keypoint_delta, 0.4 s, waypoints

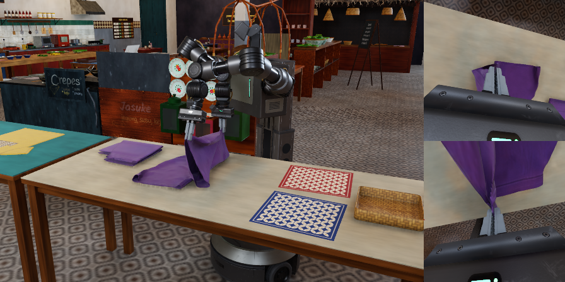R 57 534 1952, 1 100 0, -91 1 42, 4. L -99 464 1573, -18 91 -38, -91 0 42, 3. Base. Camera 689, 0 29 96, 100 0 0

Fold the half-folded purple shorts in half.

R456511521517497492526500488 L454508519499498496490499499
